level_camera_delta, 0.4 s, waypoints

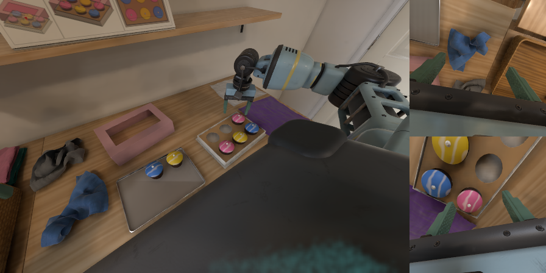R 140 400 487, 0 100 1, -100 0 10, 84. L -417 255 48, 0 100 0, -81 0 -58, 110. Base. Head -35 50. Camera 511, 0 77 64, 100 0 0

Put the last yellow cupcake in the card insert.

R370503398499504500494 L500500500 B500500500
